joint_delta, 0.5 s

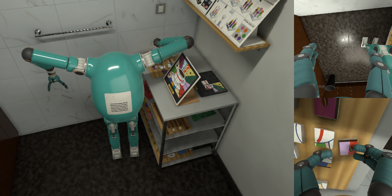R joints 74 103 -77 133 -90 68 115, 314 -365 900, 0 0 -100, -39 92 0, 47, tips 0 -33 130, 12 31 131, -12 31 131. L joints 40 117 -78 121 -88 36 -73, 223 520 812, 0 0 -100, 0 -100 0, 126, tips 0 75 145, 12 -74 147, -12 -74 147. Torso joints 468. Base. Camera -1231 -33 2109, 68 -11 -72, -15 -99 1

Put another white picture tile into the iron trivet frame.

R537483460515482494537499t500500500i500500500m500500500 L501504500502503498498500 T499 B500500500
